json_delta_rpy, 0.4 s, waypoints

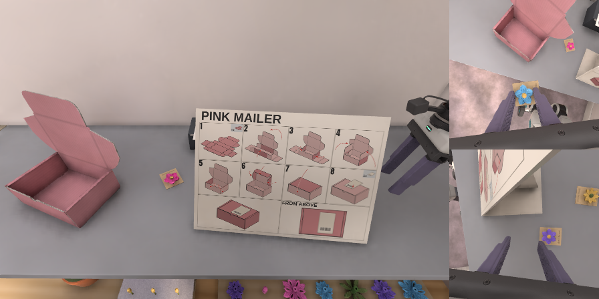R 487 -446 98, 3 14 -99, 95 -32 -2, 62. L 317 386 292, 19 -9 -98, 38 -91 15, 41. Base. Camera 154 -4 499, 76 -3 -65, -4 -100 0

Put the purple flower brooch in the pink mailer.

{"right": {"position": {"x": 75.6, "y": -6.2, "z": -34.4}, "rotation": {"roll": 3.2, "pitch": -2.1, "yaw": 5.0}}, "left": {"position": {"x": 0.0, "y": 0.1, "z": 0.1}, "rotation": {"roll": 0.0, "pitch": 0.1, "yaw": 0.0}, "grip": 0.31}}
